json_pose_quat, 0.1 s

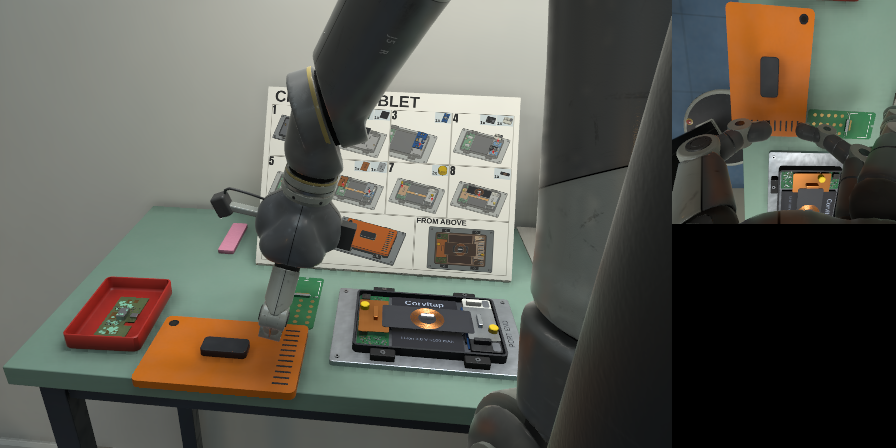R 469 76 61, 13 19 -97, 89 -45 3, 29, tips 0 -27 158, 30 125 157, 0 25 160, -30 125 157. Base. Camera -76 219 476, 82 -33 -46, -37 -93 2
{"arm": {"position": [0.469, 0.076, 0.061], "rotation": [0.045, -0.845, -0.522, -0.106], "gripper": 0.029, "thumb": [0.000, -0.027, 0.158], "index": [0.030, 0.125, 0.157], "middle": [0.000, 0.025, 0.160], "ring": [-0.030, 0.125, 0.157]}, "base": [0.000, 0.000, 0.000]}

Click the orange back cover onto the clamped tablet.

{"arm": {"position": [0.476, 0.125, 0.060], "rotation": [0.058, -0.841, -0.520, -0.136]}}
